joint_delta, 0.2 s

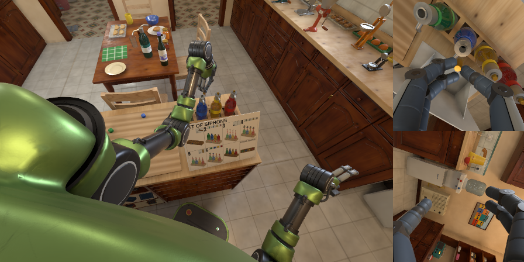R joints 9 -7 121 -34 -92 20, 513 -439 248, 64 -73 -24, 42 7 91, 80, tips 0 -49 145, 12 47 146, -12 48 146. L joints 7 38 88 14 -96 160, 681 271 306, -11 4 -99, 94 -32 -12, 2, tips 0 11 146, 12 -11 148, -12 -5 145. Torso joints 743. Base. Camera 97 30 885, 47 24 -85, 45 -89 0

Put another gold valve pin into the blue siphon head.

R500500500500500500501t500499500i500500500m500501500 L499491493500520496498t500497499i500507497m500499500 B500500500
